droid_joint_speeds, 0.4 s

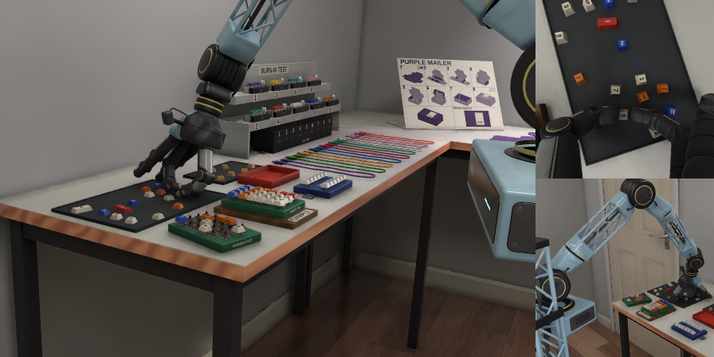R joints 34 45 10 100 27 35 -15, 731 -232 5, 23 30 -92, 82 -58 1, 17, tips 0 -21 157, 30 122 159, 0 19 160, -30 126 156. Torso joints 454. Camera 286 900 340, 21 -95 -24, -97 -23 4

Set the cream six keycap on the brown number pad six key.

[0.00, 0.00, 0.00, 0.00, 0.00, 0.00, 0.00, 0.95, 0.000, 0.011, -0.001, 0.000, 0.000, 0.000, 0.000, -0.013, -0.001, 0.000, 0.000, 0.000, 0.000]
